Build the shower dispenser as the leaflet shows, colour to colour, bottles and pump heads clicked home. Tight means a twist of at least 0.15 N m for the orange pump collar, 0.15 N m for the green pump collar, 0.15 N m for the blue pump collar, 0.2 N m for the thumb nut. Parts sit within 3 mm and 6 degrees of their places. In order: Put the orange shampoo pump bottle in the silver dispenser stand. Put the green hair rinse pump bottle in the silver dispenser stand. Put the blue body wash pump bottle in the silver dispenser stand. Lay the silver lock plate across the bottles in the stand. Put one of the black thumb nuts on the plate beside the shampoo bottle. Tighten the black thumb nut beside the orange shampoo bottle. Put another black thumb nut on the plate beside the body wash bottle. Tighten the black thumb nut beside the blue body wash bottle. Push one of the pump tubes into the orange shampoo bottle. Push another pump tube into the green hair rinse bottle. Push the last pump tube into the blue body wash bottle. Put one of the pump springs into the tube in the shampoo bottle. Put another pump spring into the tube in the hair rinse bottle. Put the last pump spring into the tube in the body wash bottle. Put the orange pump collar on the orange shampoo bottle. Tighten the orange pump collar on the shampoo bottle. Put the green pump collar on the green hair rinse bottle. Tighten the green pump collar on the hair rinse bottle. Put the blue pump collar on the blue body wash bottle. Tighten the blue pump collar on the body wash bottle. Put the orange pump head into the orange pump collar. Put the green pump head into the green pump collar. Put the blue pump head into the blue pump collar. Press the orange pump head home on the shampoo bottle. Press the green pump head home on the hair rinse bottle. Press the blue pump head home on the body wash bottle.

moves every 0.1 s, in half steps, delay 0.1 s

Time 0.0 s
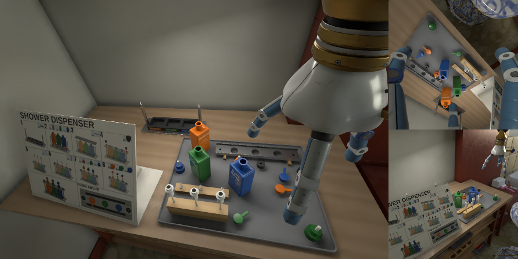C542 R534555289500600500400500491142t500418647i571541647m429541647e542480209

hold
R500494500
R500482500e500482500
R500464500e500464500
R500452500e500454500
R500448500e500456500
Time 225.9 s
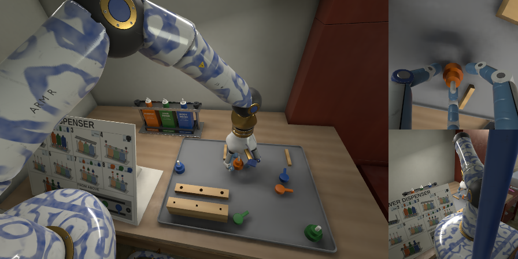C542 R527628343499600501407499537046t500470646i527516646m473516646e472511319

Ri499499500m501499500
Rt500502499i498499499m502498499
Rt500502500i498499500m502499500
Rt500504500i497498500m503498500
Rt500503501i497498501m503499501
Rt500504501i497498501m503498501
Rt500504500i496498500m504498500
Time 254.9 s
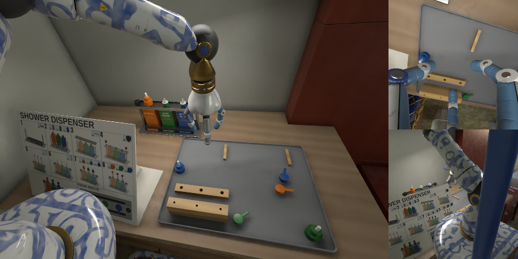C542 R501594348499600501590502457065t500459647i535520647m465520647e431496328

R595526411499468498500e587516487
R594528410500468500500e591518481
R594528410500468500500
R594528410499468498500
R594528410499468498500
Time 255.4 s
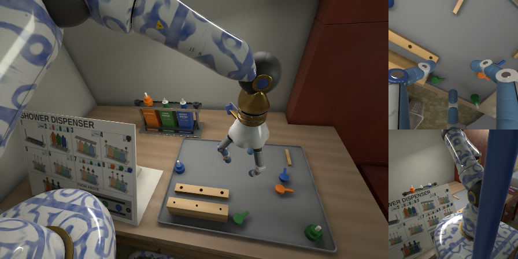C542 R528602322499600501599502488065t500459647i535520647m465520647e455500323

R595528411499466498500
R595528411499466498500e589540452
R593528412502468499500e585546447
R589526413502470499500
R583524420501472497500
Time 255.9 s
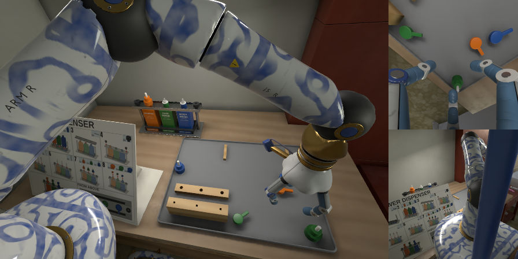C542 R553609299498600500598501518065t500459647i535520647m465520647e479510311

R563520440499478498500
R543512461499484498500
R521506482
hold
hold
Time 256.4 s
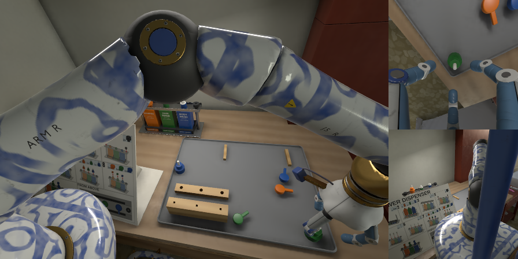C542 R565613287499600500595501532065t500459647i535520647m465520647e492519299

hold
hold
R501512504t500503500i497498500m503499500
R500526506t500509500i492495500m508496500
R500538506t500503500i498499500m502499500
R501540502t500506499i492495498m508495498
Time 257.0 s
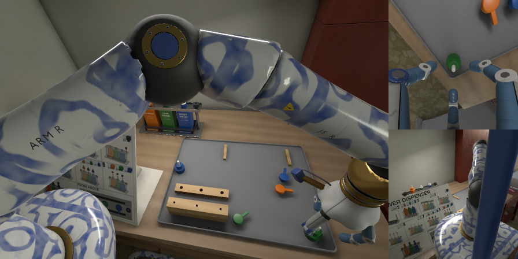C542 R565616288499600500595501532059t500463647i532518647m468519647e492521300

R500540500t500503500i497499500m502499500
R500540500502500499500t500505500i496498500m504498500
R500536500t500501500i498499500
R500530500t500508497i489494496m511494496
R498518501t500502500i499499500m501499500
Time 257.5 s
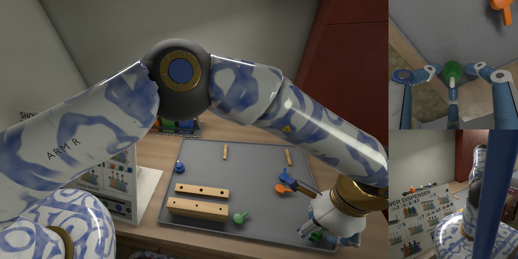C542 R565626288499600501595500532046t500469647i526515647m473515646e494527299

R500506500t500504499i496497499m505497499
Rt500498502i504502502m496502502
hold
Rt500500501i500500501m500500501
Rt500505500i496498500m503498500
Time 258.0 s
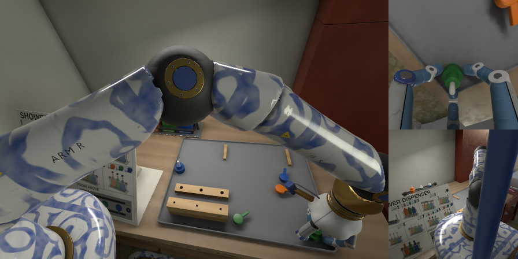C542 R565628288500600501595500532040t500471647i524514646m476514646e495528299

Rt500506500i496498500m504498500
Rt500505500i496498500m504498500
Rt500501500i501500500m501499500
Rt500505498i494496498m506497498
Rt500510495i488493494m512493494
Rt500512495i485491493m514492493
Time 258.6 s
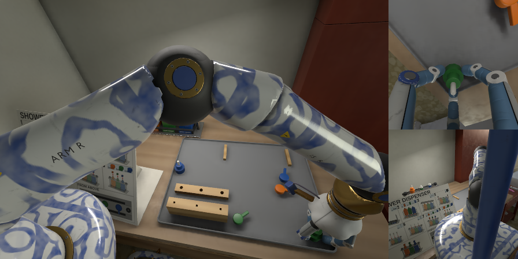C542 R565628288500600501595500532032t500476647i520512647m479512646e495528299

R500498500
R500488500
R500476500m513492494e490488508
R500470500t500512495i486491493
R498472501
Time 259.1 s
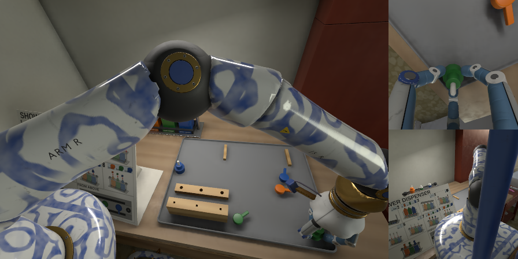C542 R565625288500600501595500532030t500477646i519512646m480512646e494527299

R500482500m514492493
Ri485491492m514491493
Ri485490492
hold
R498498501500498500500
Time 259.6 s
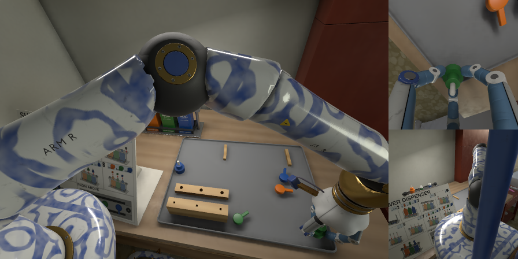C542 R565622288500600501595500532030t500477646i519512646m480511646e493525300

R488494513500488500500
R473488529500476500500
R451480552499456498500
R432474570500440500500
R419468586498426501500
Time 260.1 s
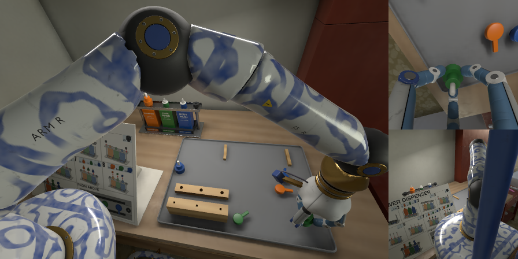C542 R558619296501600501584499554030t500477646i519512646m480511646e489519304

R413464592498420501500
R410464597499418503500e427440533
R410464597501418502500e429446528
R410466597501418502500
R410466595498418501500
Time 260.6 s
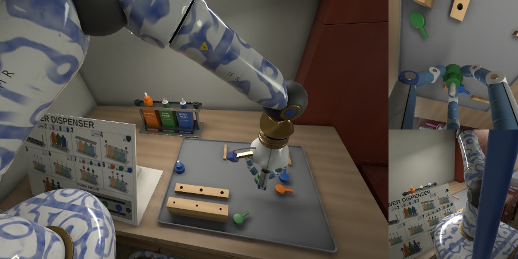C542 R535610320501600501528499596030t500477646i519512646m480511646e471502313

R411466595498418501500
R411464595498418501500
R411464595499418503500
R410466595501418502500
R411466595501418502500e452482507
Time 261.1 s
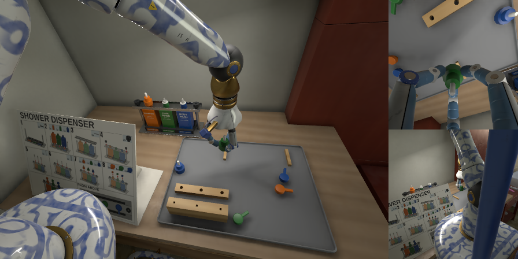C542 R512601345500600500454500589030t500477646i519512646m480511646e455491315

R410466595500418500500
R410466597500418500500t500513495i486489493m515492493
R412464597500418500500
R411466595500418500500
R410466595500418500500
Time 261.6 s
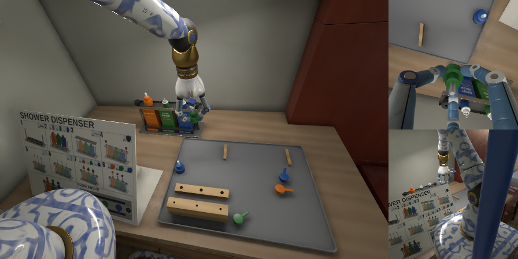C542 R489592371501600501406501533030t500477646i520511646m481512646e444488317

R411468595500418500500
R413472594500420500500
R419486588501432502500e478532534
R429500573501450502500
R450510550500472500500
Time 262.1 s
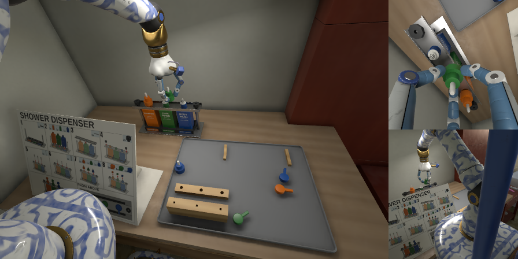C542 R467586394500600500406500466030t500477646i520511646m481512646e438492324

R473516529
R490526512
R497532503
R502522499i485491492m513491493
R502508499
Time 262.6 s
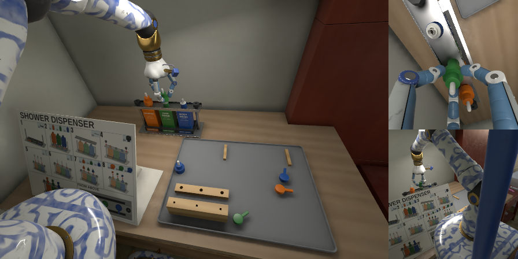C542 R461592400500600500409500459030t500477646i520511646m481512646e436499329

hold
hold
R499500498504500499500
R499500496506500498500
hold
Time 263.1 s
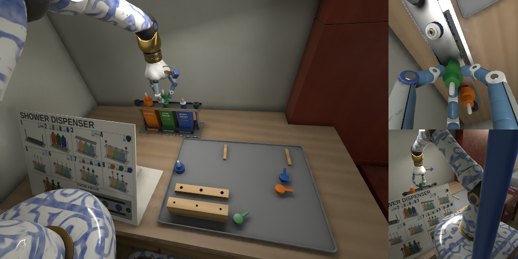C542 R461592400501600502409502459030t500477646i519511646m480511646e436498329

hold
hold
R502504499501500497500
R502508499
R501510502
R501510502
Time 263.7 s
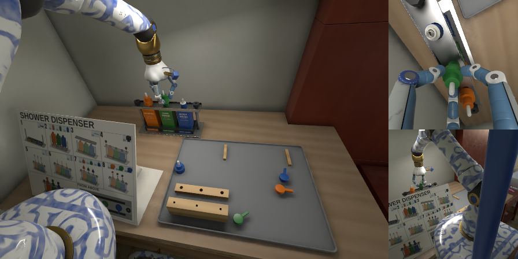C542 R461593400503600503409504459030t500477646i519511646m480511646e435497328

hold
hold
Rt500513494i486489493
hold
R500498500500506500500
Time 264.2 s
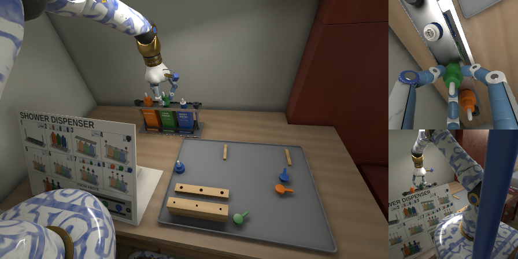C542 R461595400503600503409504459029t500477646i519511646m480511646e435498329

R500500500500532500500
R500502500502564499500
R500502500502592499500
R501502502500610500500
R501502502500616500500e468522518
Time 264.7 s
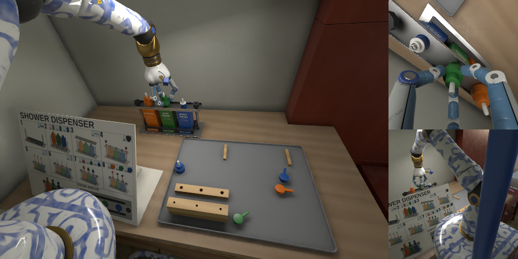C542 R461595400504600502401504509029t500477646i520511646m481512646e432498330

R501502502500616500500
R501500502500616500500
R503500501500616500500i485491493m512490494
R503500501500618500500
R502500499502618499500
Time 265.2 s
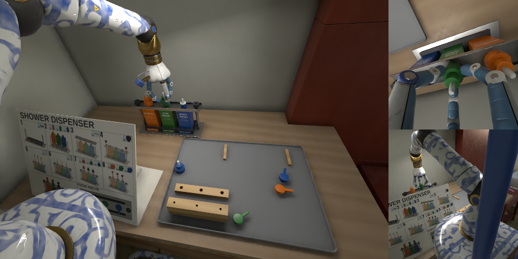C542 R462595400504600498450504586029t500477646i520510646m481512645e426504334

R502500499502616499500e483518513
R502498499500616500500
R503498501501616502500
R502498499502616499500
R502500499502618499500e483512506
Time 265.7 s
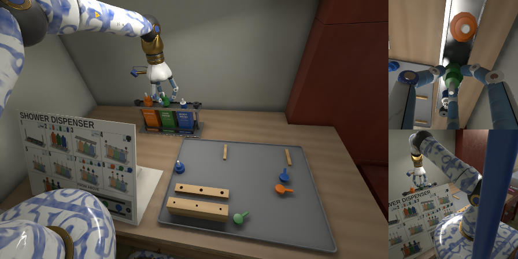C542 R462595400499600496560504580029t500477646i520510646m480511646e423508336

R502500499502618499500
R502498499500616500500
R501498497500616500500
R499500498502616499500
R499498498502616499500e475508503
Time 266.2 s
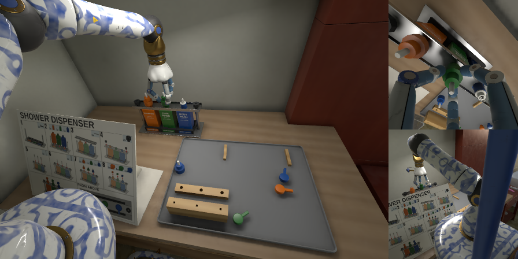C542 R462595400496600498600504497029t500477646i519511646m480511646e419511337

R499498498500618500500
R500498500500618500500
R499498498502616499500
R499498498502616499500e471514502
R498498501502616499500
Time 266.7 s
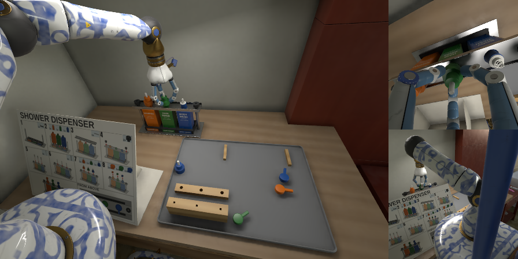C542 R462595400497600504537504407029t500477646i519511646m480511646e413513338

R498498501500614500500
R498498501500602500500
R498498501500584500500
R498498501502550499500
hold
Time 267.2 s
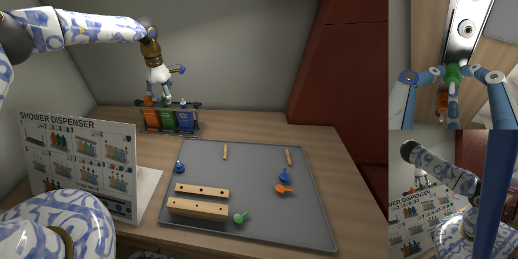C542 R462595400500600504455504411029t500477646i519511646m480511646e407516338

R501498502500502500500
hold
R500498500500500500500
Ri485490492m513491493
hold
Rt500509496i488493494m510493495
Rt500503499i496497499m504498499
R501500502t500499500i501500500m499500500
R501498502t500499500i501500500m499500500
